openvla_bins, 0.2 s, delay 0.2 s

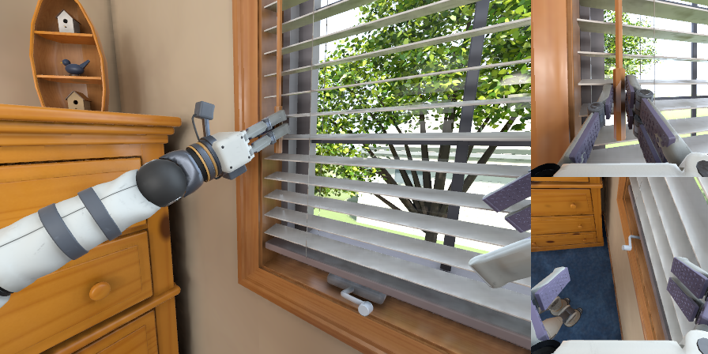R 206 56 211, -38 63 68, 75 -23 62, 120. L 18 -101 448, 73 -48 48, 61 14 -78, 16. Camera 1220, 0 -99 -17

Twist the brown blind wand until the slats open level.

128 128 128 128 128 128 255 128 128 128 129 125 126 55
